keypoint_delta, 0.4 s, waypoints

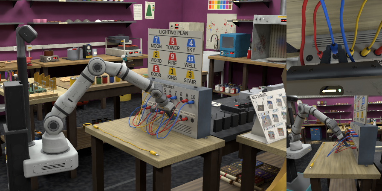R 179 618 2157, 44 82 36, -62 -1 78, 16. Base. Camera 1587, 0 22 98, 100 0 0

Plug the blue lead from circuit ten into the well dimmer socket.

R516503514490499512510500487 B500500500
